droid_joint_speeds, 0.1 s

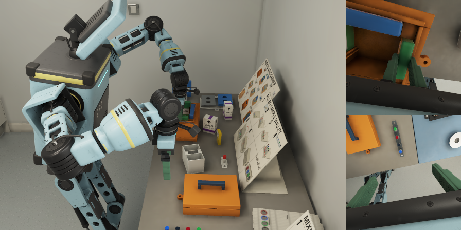R joints 120 70 -89 98 -80 108 -151, 411 -441 359, 1 0 -100, 0 -100 0, 110. L joints -55 144 42 112 100 -53 60, 416 217 128, 1 -1 -100, -6 -100 1, 21. Torso joints 510. Base. Camera 491 -1278 1036, -6 85 -51, 100 6 -2

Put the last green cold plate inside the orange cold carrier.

[0.00, 0.00, 0.00, 0.00, 0.00, 0.00, 0.00, 0.00, 0.00, 0.00, 0.00, 0.01, -0.01, 0.01, 0.01, 0.71, 0.000, 0.000, 0.000, 0.00]
